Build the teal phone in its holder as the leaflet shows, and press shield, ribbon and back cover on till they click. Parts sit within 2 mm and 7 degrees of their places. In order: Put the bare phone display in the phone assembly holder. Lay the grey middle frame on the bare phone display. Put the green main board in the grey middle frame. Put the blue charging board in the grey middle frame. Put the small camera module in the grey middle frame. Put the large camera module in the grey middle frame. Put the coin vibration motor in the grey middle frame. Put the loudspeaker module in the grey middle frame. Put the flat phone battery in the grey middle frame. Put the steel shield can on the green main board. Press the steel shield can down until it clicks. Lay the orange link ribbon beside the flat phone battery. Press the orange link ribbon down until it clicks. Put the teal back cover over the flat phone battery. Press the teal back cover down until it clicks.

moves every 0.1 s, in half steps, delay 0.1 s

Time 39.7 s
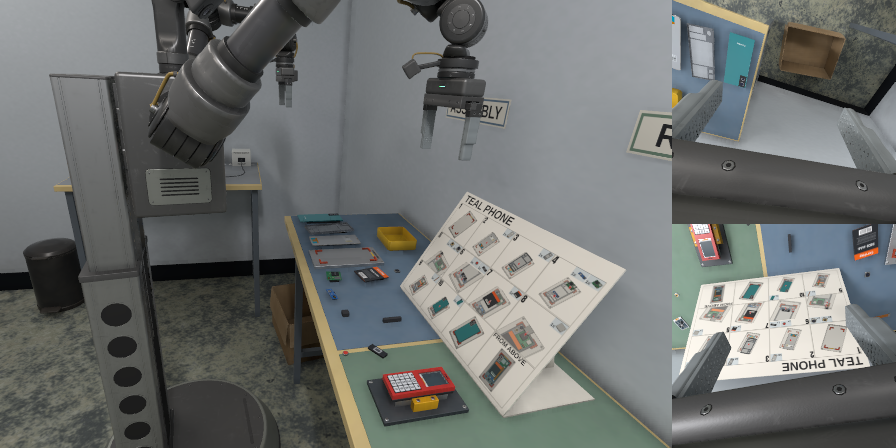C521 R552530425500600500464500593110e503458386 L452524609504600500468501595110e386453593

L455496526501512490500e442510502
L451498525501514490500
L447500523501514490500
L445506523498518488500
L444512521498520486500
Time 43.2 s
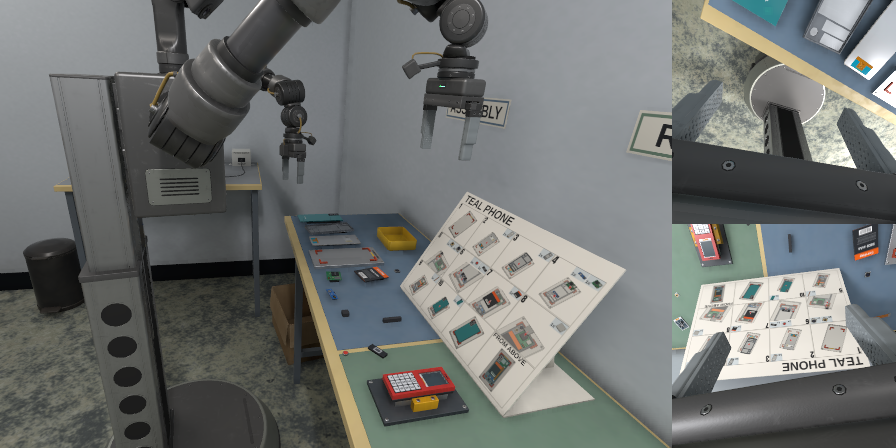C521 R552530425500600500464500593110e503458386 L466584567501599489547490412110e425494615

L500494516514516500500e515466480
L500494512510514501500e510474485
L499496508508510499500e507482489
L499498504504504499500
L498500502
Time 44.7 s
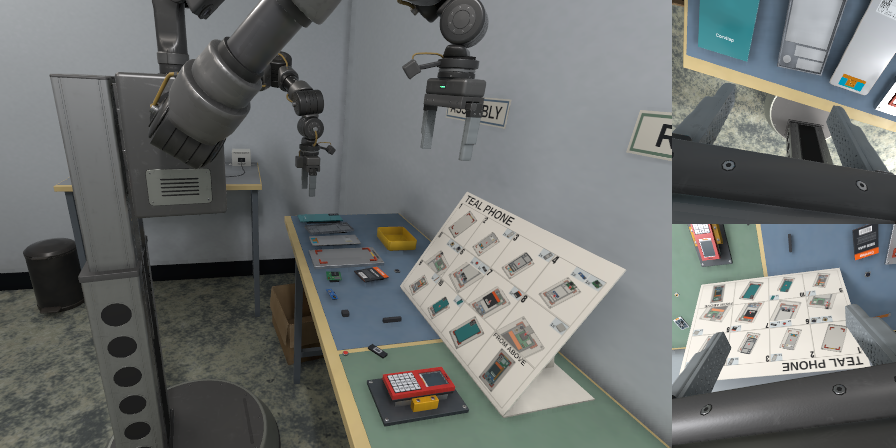C521 R553530425500600500464500593110e503458386 L485594556499600500531500405088e452495598

L584550432500512498500e585532426
L582550435500510498500e575540430
L581548439500508498500
L572546446500506500500
L560542454500504500500
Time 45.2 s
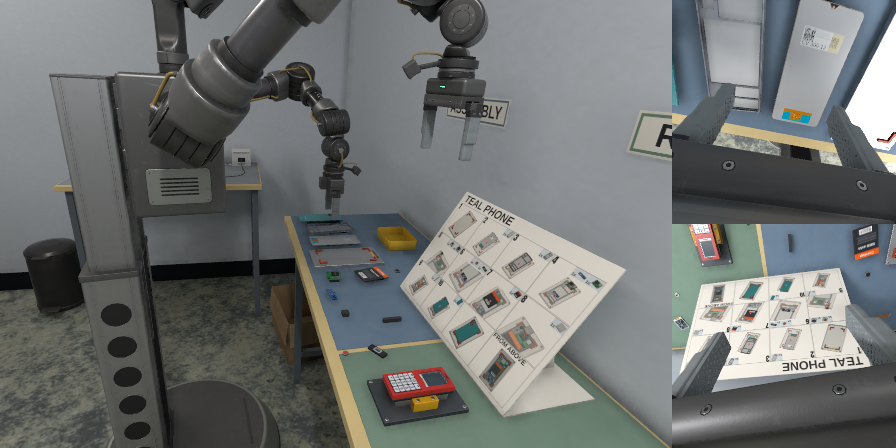C521 R553530425500600500464500593110e503458386 L505607540499600500523500403088e472505579

L540538468500502498500
L524534481
L511522492
L504510499
hold
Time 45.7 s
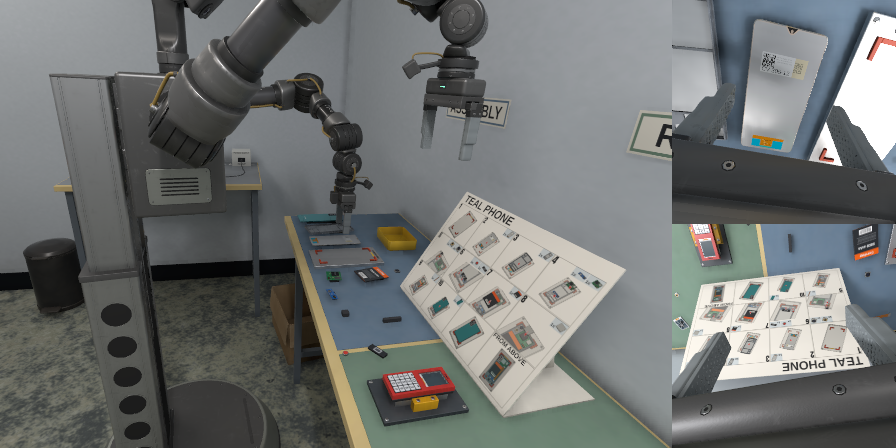C521 R552530425500600500464500593110e503458386 L511614535500600500522500403088e476511573

hold
hold
L498526502
L497552504500498500500
L497560506
L499548504
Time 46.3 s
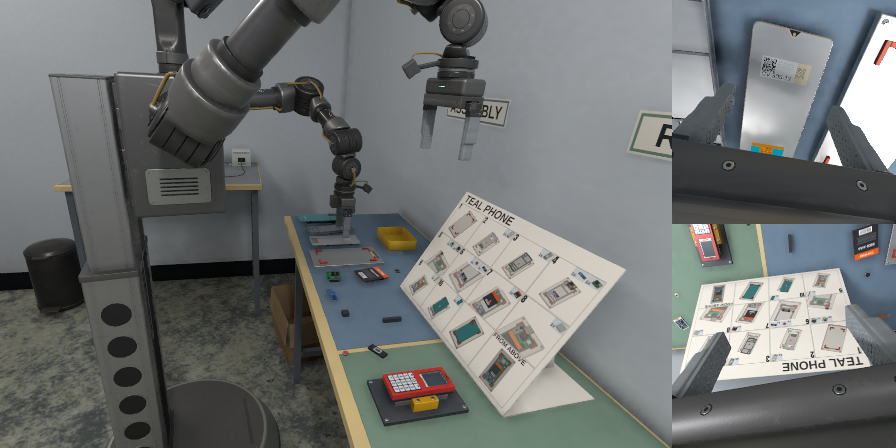C521 R552530424500600500464500593110e503458385 L511621535500600500523500403088e477517573

L498526500
hold
hold
hold
L500500502
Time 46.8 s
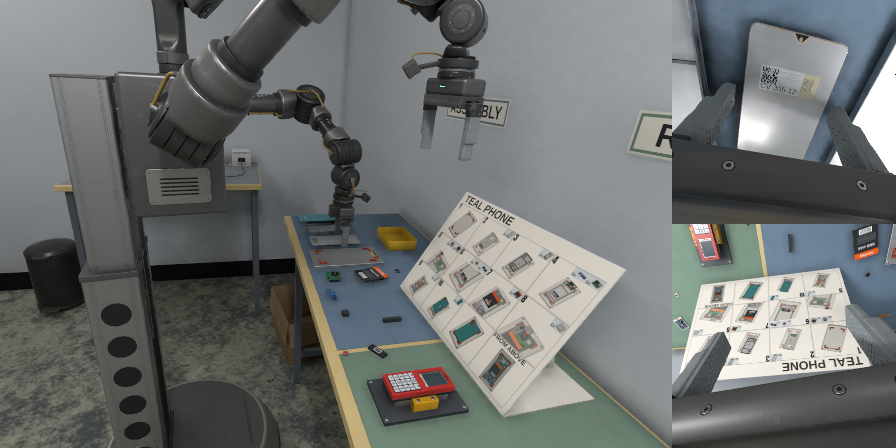C521 R552530424500600500464500593110e503458386 L511625536500600500523500403088e477520573

hold
L500500500500500500483
hold
hold
hold
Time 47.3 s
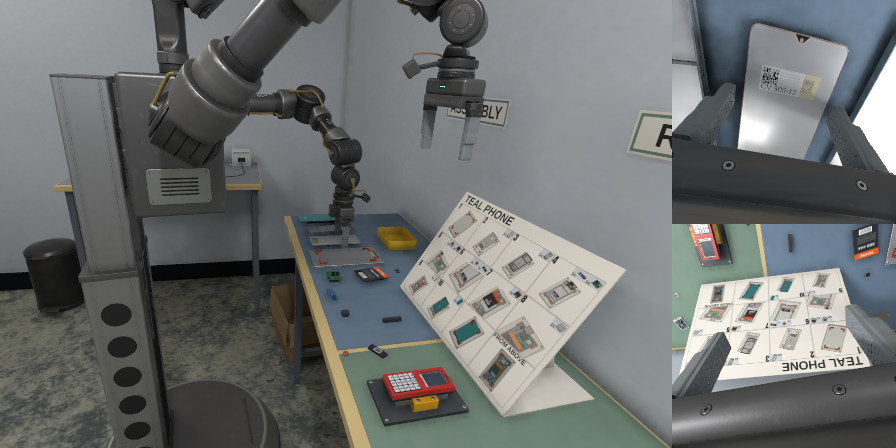C521 R552530425500600500464500593110e503458386 L511625536500600500523500403078e477520573

hold
hold
L500500502500500500495
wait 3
L499480496
L503462490e501464492
L509456462e510466472
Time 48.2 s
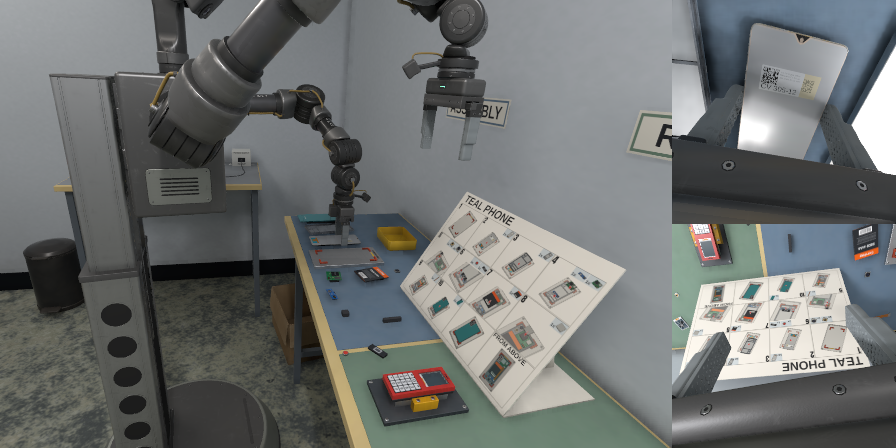C521 R553530425500600500464500593110e503458386 L511623536500600500523500403074e477517572

L515462433e521478447
L525476412
L529490401500502500500
L528500406
L522504418
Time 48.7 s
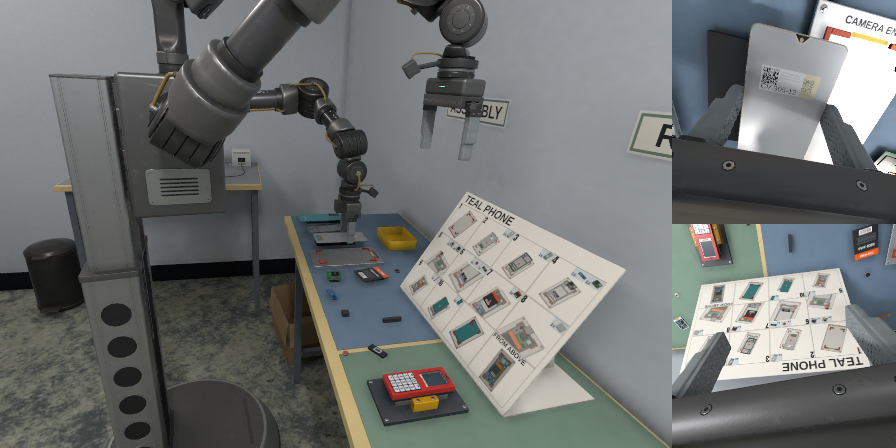C521 R552530424500600500464500593110e503458386 L516617516500600500522500403074e484515555

L513514444
L507522465
L504516483
hold
L500500500
